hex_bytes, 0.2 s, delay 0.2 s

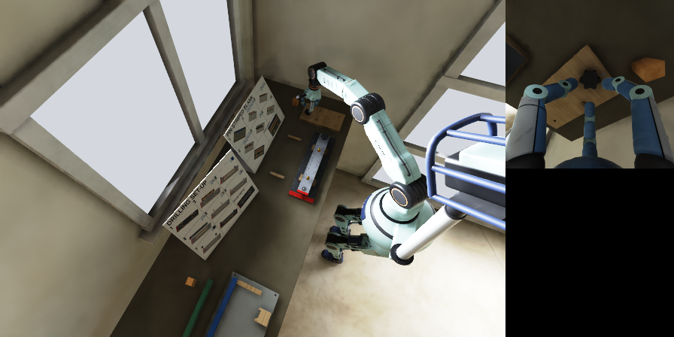R 293 1158 1018, 0 100 -1, 6 1 100, 43, tips 0 -29 147, 26 15 147, -26 15 147. Base. Camera 1238, -3 88 47, 100 3 0

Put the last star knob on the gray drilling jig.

802802812800800800B16800800800800800800800800800800800800
